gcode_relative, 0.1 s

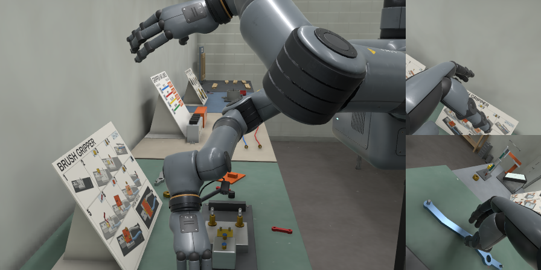R 457 177 50, -1 -1 -100, -14 99 -1, 29, tips 16 24 124, 26 70 125, 6 69 125, -13 40 67. L 540 3 500, 49 -68 -55, -80 -60 4, 96, tips 17 13 122, 29 -106 123, 6 -107 125, -18 -107 121. Base. Camera 444 855 505, 1 -97 -23, -100 -1 0

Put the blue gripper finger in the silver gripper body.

T1 G91 G1 X1.2 Y0.3 Z-3.1 A0.0 B0.0 C0.0 S29.5
